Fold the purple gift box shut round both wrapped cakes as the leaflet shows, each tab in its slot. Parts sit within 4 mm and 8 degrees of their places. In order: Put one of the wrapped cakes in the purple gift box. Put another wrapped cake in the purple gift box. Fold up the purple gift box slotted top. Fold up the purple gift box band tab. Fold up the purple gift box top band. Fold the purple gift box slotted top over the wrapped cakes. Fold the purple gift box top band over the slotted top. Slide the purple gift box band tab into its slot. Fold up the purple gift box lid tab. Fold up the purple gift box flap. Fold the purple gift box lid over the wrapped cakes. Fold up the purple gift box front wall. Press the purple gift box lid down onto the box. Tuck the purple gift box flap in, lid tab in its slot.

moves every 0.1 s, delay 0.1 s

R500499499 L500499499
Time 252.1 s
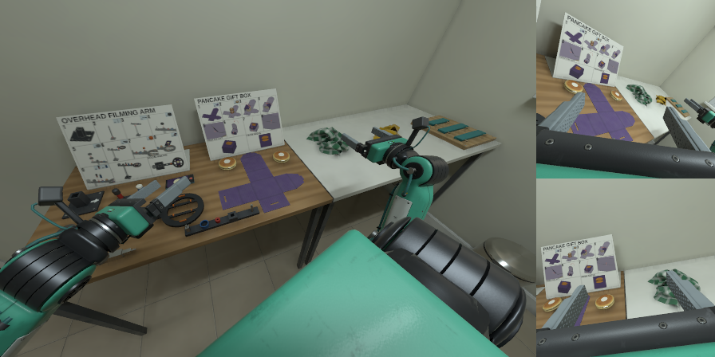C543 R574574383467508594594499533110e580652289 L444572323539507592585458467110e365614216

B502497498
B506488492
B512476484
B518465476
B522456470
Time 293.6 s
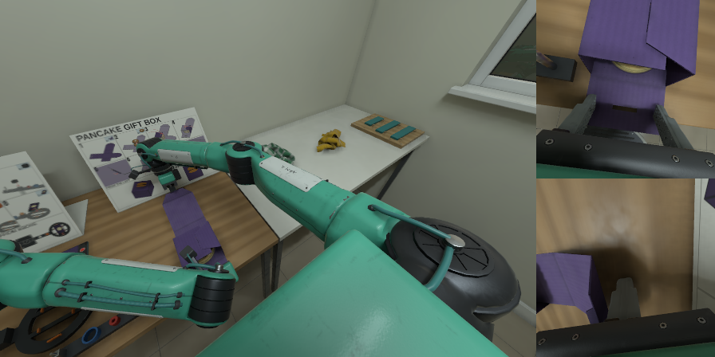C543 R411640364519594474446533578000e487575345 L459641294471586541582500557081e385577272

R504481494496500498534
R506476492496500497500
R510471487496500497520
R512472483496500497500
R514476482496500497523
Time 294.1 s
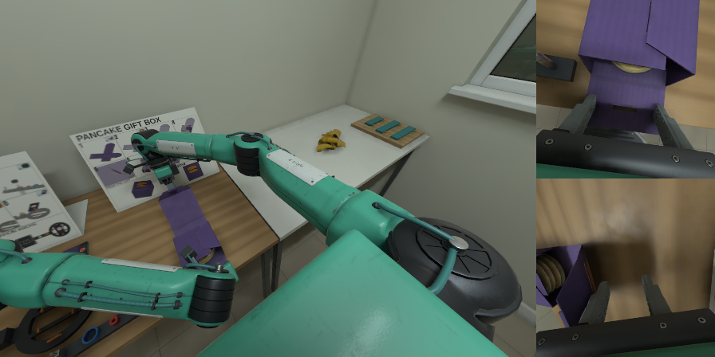C543 R415629359523592468448540575055e491571349 L459641294471586541582500557081e385577272

R513481482e514490510
R513484482499500500524e515488511
R515488480e516491511
R516490478499500499505e517495509
R518493475e515503508
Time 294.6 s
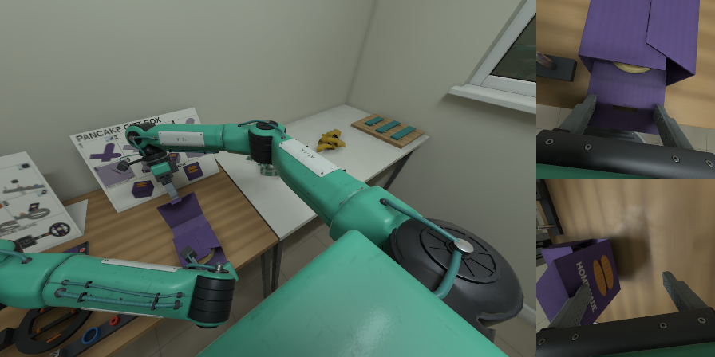C543 R422618348525590465448543574100e500565356 L459641294471586541582500557081e384577272

R520496471498500499500e517505508
R523501468497500498500
R523505468496500497500
R521510469495499497500
R520513471494499496488
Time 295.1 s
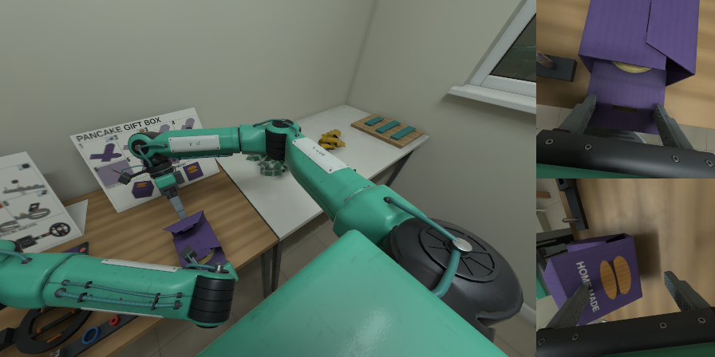C543 R433618333527588462450547573104e510568361 L459642294471586541582500557081e384577272

R519513474495500497500
R517512476497500498500
R513509481
R509507487
R505504494
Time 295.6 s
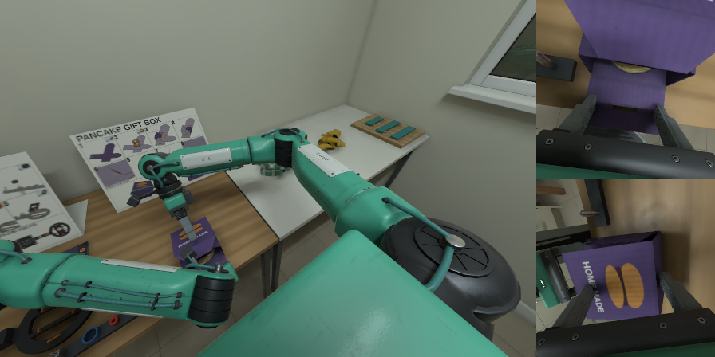C543 R442625319531584456452554569092e516575362 L459641294471586541582500557081e384577272

R502502498
R500501499
hold
hold
hold
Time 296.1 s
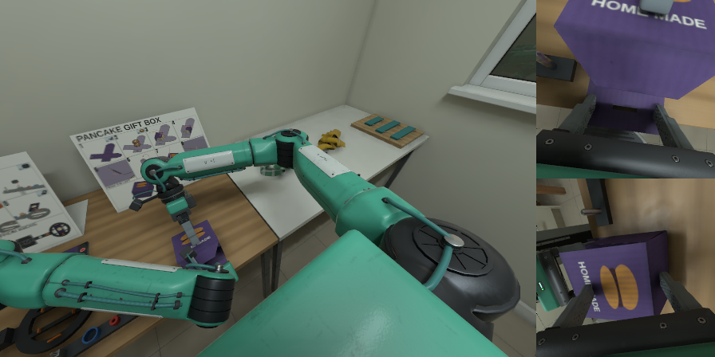C543 R443626317532584456452554569092e517576362 L459641294471586541582500557081e384577272

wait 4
L504498493494503498482
L510490486488508496460
L513488482486510495460
L513493481486511496460
L511499484487511495466
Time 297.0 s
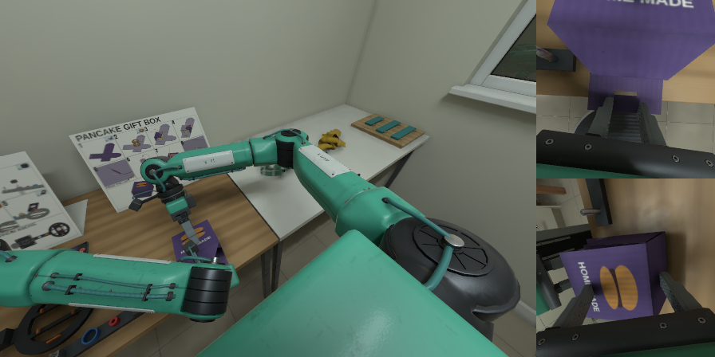C543 R444626317532584456452554569092e517575362 L463638288480594529588505547024e383575271

L508502488488510495500
L505504492490509496500
L503504496492507496500
L502504497493507496500
L502504497494507497500
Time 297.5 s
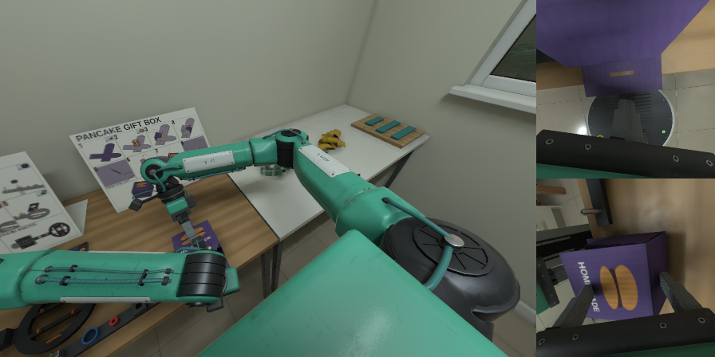C543 R444626317532584456452554569092e517575362 L467640284491599512595505530000e380575269

L501506498492508495500
L500507499491509494500
L499506500494507496500
L499504501
L497501504
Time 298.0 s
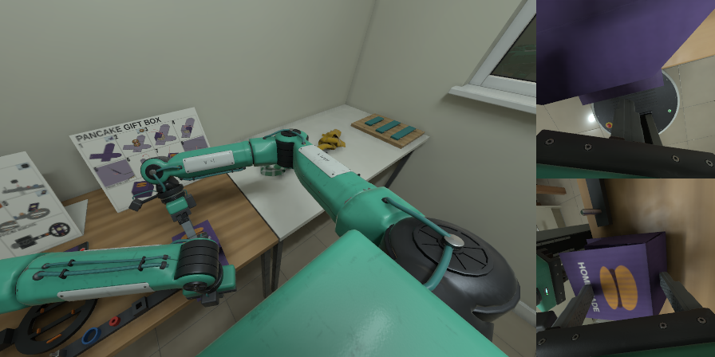C543 R444626317532584456452554569092e517575362 L467643283500600500599500516000e377577265

L495499507
L496497505
L498495502
L499493502
L499490502
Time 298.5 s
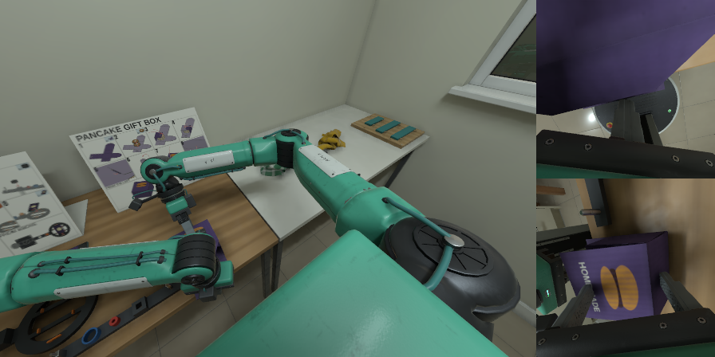C543 R443626317531584456452554569092e517575362 L465642285500600500599500516000e376576264

L498487503504500503500
L498486504509500506500
L497485505512499508500
L495485507513499509500
L493486509513495508500
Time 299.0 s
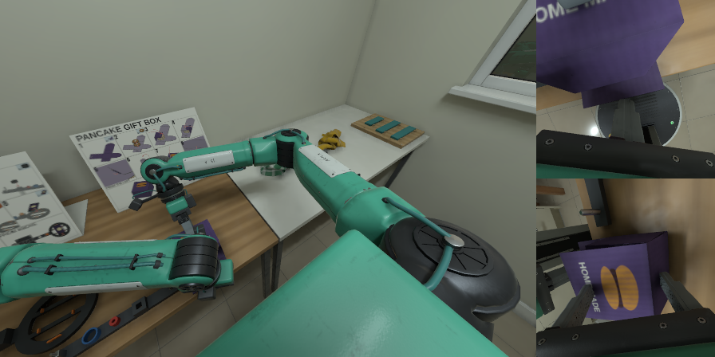C543 R443626317531584456452554569093e517575362 L464635287492599512598506517000e377570267

L492488511513491507500
L491493512513487505500
L491497513511486502500
L494499508506492500500
hold
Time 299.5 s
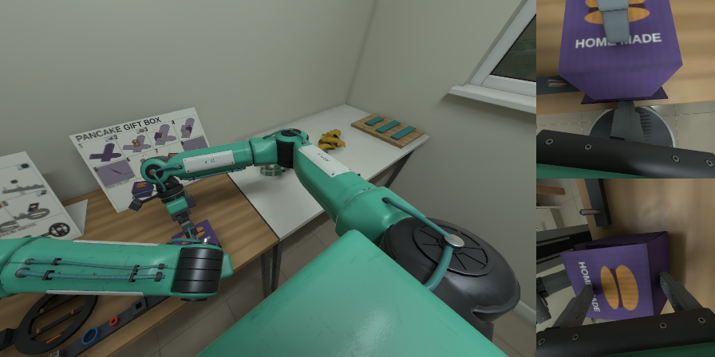C543 R443626317531584456452554569092e517575362 L460631294479593529593509537000e380566270

L500500499501500501500
hold
hold
L498500503505493500500
L495500506510487500500
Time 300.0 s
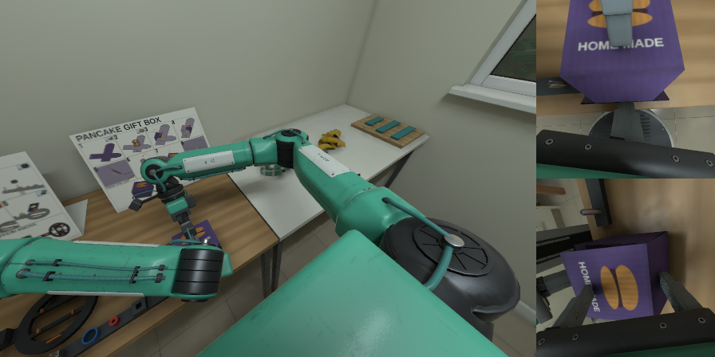C543 R444626317531584456452554569092e517575362 L459631294478592531592509539000e380566270

L495501507511486499500
L495501507511487499528
L496501505510492501500
L498501503507498503540
L498501503505500504533
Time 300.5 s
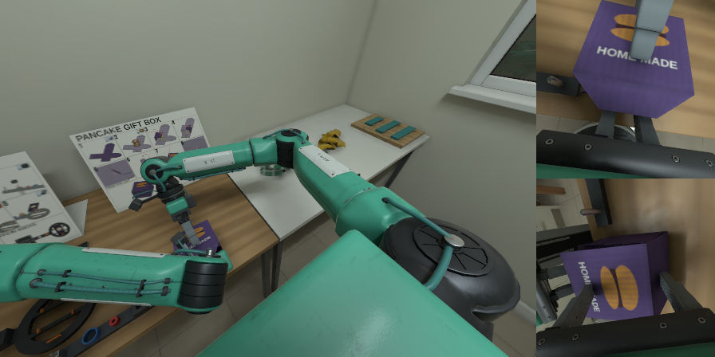C543 R444626317531584456452554569092e517575362 L457632298470585543582500558034e382570271

R501500499501500500497 L498501503504500503538
R501502498505500503500 L498503502
R501504498509500506500 L498506501501500501500
R501504498510500507500 L499508501
R501504498509500507497 L500509501
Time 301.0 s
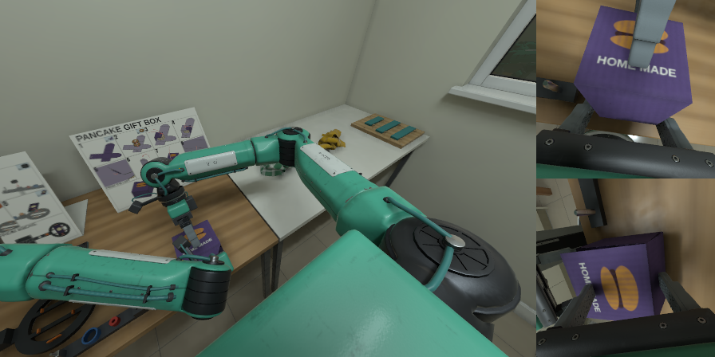C543 R444627317526589464449545573089e518574362 L455634299467582547582500558080e383570272

R501503499507500505500 L500506500
R501501499504500503500
R501500499502500501500
R500500499
R500500499
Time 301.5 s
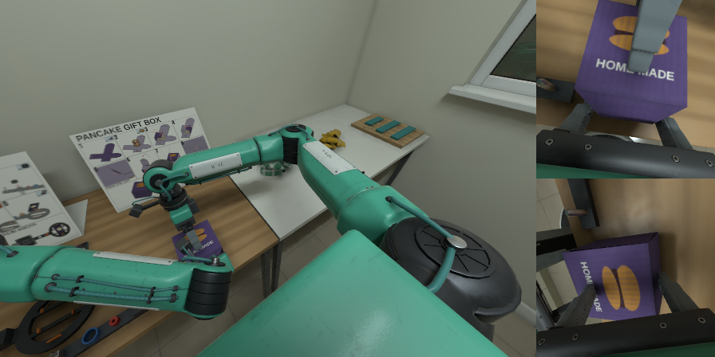C543 R444628317520594472446534577086e520573363 L455637300467582547582500557080e383572272

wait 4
R501500498
hold
hold
hold
R501501498 L501499498
L505497493
L509494487500500500488e507494507
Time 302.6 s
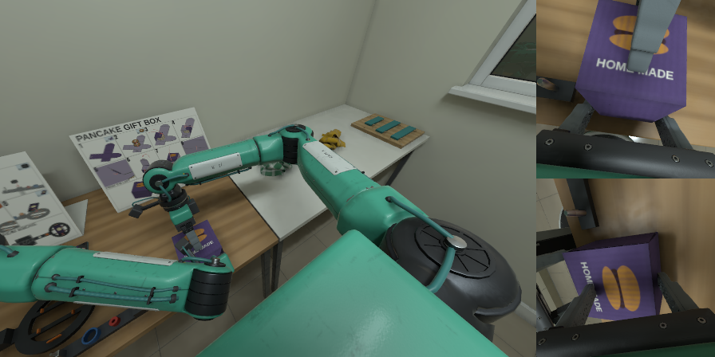C543 R444629317520594473446534577087e520573363 L456636299467582547582500558080e384572272

L511489483499500499500e509482510
L511485484497500498475e508475509
L508482490495500497500e500480502
L503483497495500497474e493486496
L498490503497500498500
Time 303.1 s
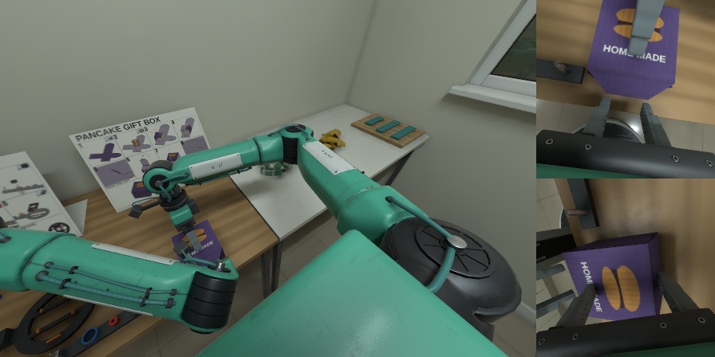C543 R444628317520594472446534577087e520573363 L460629293470585543582500557032e387563276

L495499506
L494505507
L495507506
L497506505
L497504504
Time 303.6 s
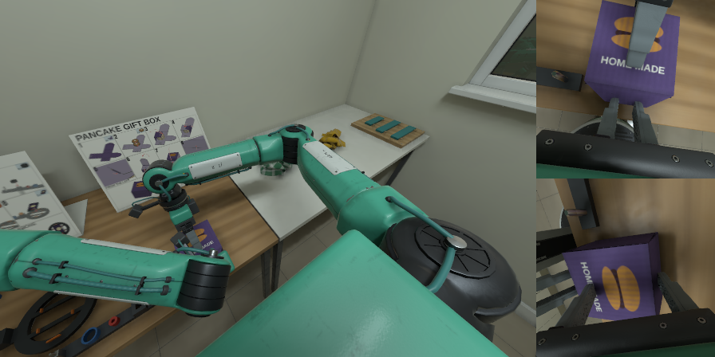C543 R444628317520594472446534577087e520573363 L458630296471586541582500558020e384562274

L497502504
L498501503
R500500499 L498501502
L498501501
L498501502
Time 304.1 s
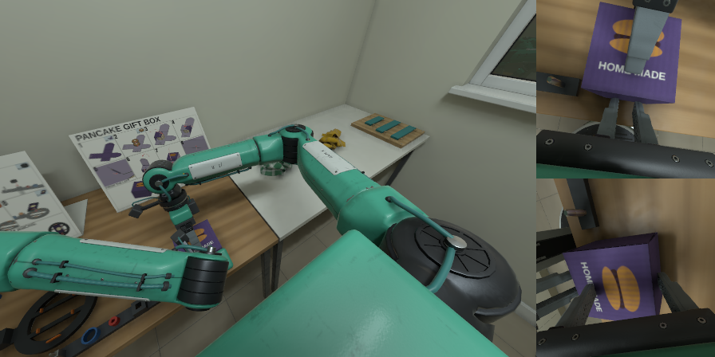C543 R444628317520594472446534577086e520573363 L457631298471586541582500557021e383562273

L498500503
R501500499 L498499503
L498499503
hold
hold
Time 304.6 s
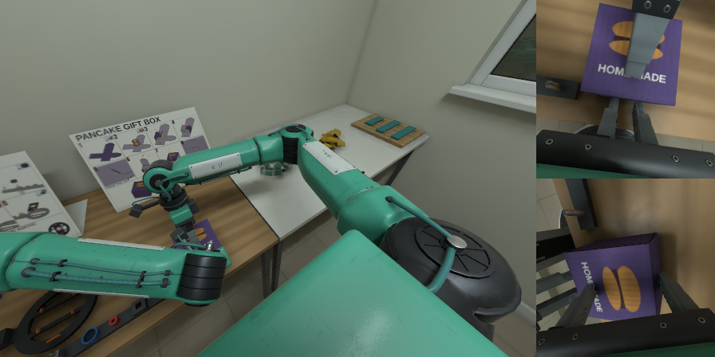C543 R444629317520594473446534577087e520573363 L456631299471587541582500557021e382562272

L499499501
hold
R501500497499500500517 L499498500
R501498498 L503494496
R500494500500500500500 L505487489500500499506
R499485502 L493477485498503497500
R499478503501501501500e501485502 L477470484496505496532
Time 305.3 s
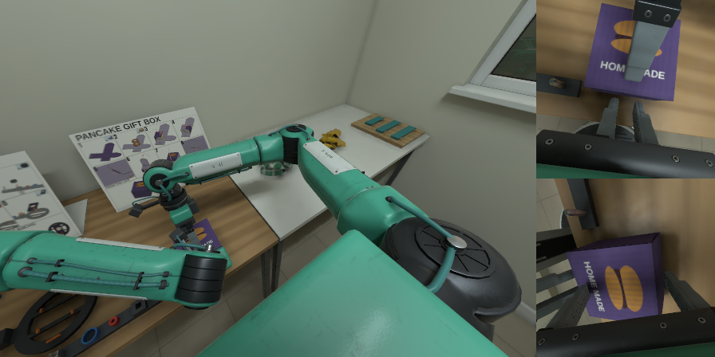C543 R444628317520594472446534577104e520572363 L457629297472587541582500558027e382561272

R503473505504505504500 L467469486496506495500
R512473508508510509500 L463472489496506494540
R521476511509512511503 L460476494496506494532
R527481513509512511500 L458479498495507495530
R529486513509512511500 L456482500495507495500
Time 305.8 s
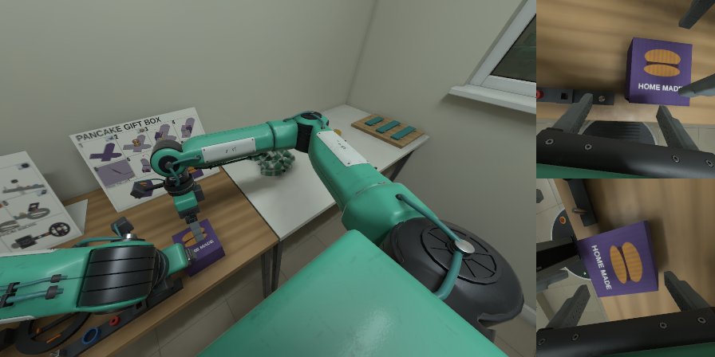C543 R448615321506598480453520586105e532563367 L439614291485592536587495548091e360549245

R530488512510512511500 L459485501496505495500
R531489512510512511500 L475491500498503497500
R531490512509512511503
R532491513509512511500 L501499500
R530492512508511510500
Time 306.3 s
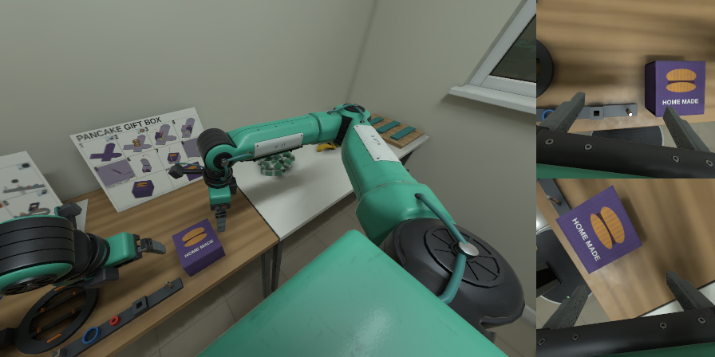C543 R465608329481598500473495596110e559560368 L423608292495595532591491541110e351547221

R518494506505507506500
L500500499500500500500
L499500499
hold
hold
